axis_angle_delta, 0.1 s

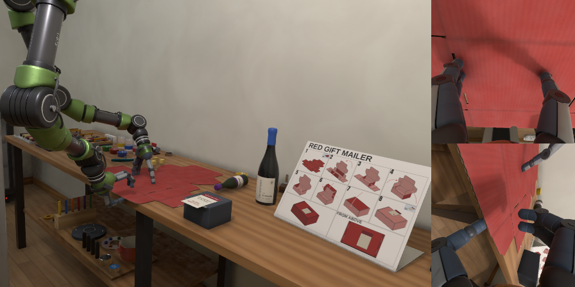R 345 -113 16, 87 5 -48, 49 -6 87, 46, tips 0 -32 130, 12 31 131, -12 31 131. L 505 42 16, 2 0 -100, 1 -100 0, 126, tips 0 75 145, 12 -74 147, -12 -75 146. Base. Camera -256 -1222 463, 67 72 -19, 74 -67 7

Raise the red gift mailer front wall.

right position: 1.6 0.1 2.1; rotation: -0.08 1.00 0.00 10.1; gripper: 4.6; thumb: 0.0 0.1 0.0; index: 0.0 0.0 0.0; middle: 0.0 0.0 0.0
left position: -0.8 0.2 -1.0; rotation: -0.27 0.96 0.03 0.8; gripper: 11.8; thumb: 0.0 -1.0 0.4; index: 0.0 0.7 0.3; middle: 0.0 1.4 0.4
base: 0.0 0.0 0.0
